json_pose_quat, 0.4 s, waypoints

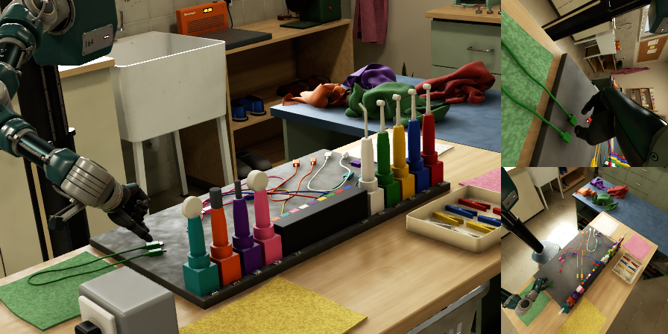R 465 -411 56, 44 37 -82, -63 78 1, 13, tips 15 27 125, 15 67 125, 6 43 74, -10 40 66, -21 39 59. Base. Camera 1320 -1635 710, -42 84 -34, 91 41 -8
{"arm": {"position": [0.465, -0.411, 0.056], "rotation": [0.282, -0.316, 0.900, 0.107], "gripper": 0.013, "thumb": [0.015, 0.027, 0.125], "index": [0.015, 0.067, 0.125], "middle": [0.006, 0.043, 0.074], "ring": [-0.010, 0.040, 0.066], "little": [-0.021, 0.039, 0.059]}, "base": [0.000, 0.000, 0.000]}

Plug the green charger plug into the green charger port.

{"arm": {"position": [0.466, -0.410, 0.027], "rotation": [0.277, -0.317, 0.900, 0.114]}}
